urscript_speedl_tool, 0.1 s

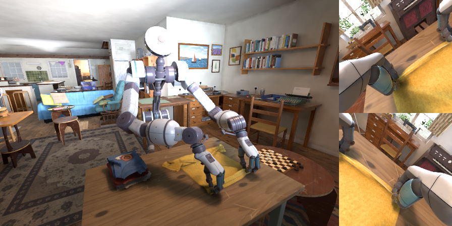R 191 522 592, 0 100 0, 59 0 -81, 0, tips 22 52 150, 30 71 153, 6 73 152. L 412 522 719, 0 100 0, -41 0 91, 1, tips 23 -51 151, 30 -71 153, 6 -73 153. Base. Camera 1308, 0 27 96, 100 2 0

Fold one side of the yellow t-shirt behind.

speedl(in_tool([0.000, 0.000, 0.000, 0.00, 0.00, 0.00]), a=5) # right
rq_move(255) # right
set_thumb([0.011, 0.060, -0.030]) # right
set_index([-0.004, -0.039, -0.015]) # right
set_middle([0.005, -0.025, -0.004]) # right
speedl(in_tool([-0.003, 0.005, 0.001, 0.00, 0.00, 0.00]), a=5) # left
rq_move(255) # left
set_thumb([0.002, -0.043, -0.022]) # left
set_index([-0.004, 0.030, -0.016]) # left
set_middle([0.005, 0.019, -0.009]) # left
set_base([0.000, 0.000, 0.00])
